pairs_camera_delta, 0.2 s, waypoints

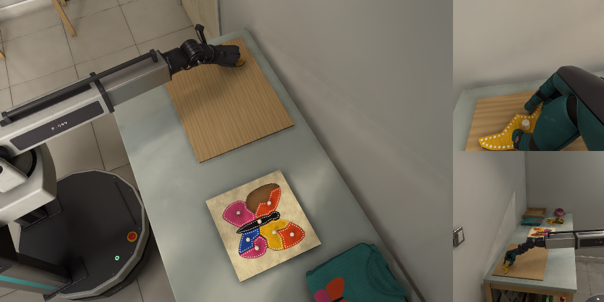R 14 -376 1307, 7 -22 97, 100 4 -7, 15, tips 15 24 122, 15 71 123, 7 37 86, -8 31 78, -18 32 70. Camera 1037, -3 -45 -89

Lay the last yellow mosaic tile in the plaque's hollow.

position x=+0 y=+0 z=+1 rotation rx=+0.1 ry=+0.0 rz=+0.0 grip=-1 thumb thumb_x=+0 thumb_y=+1 thumb_z=+0 index index_x=+0 index_y=+0 index_z=+0 middle middle_x=+0 middle_y=+0 middle_z=+0 ring ring_x=+0 ring_y=+0 ring_z=-1 little little_x=+0 little_y=+1 little_z=+0
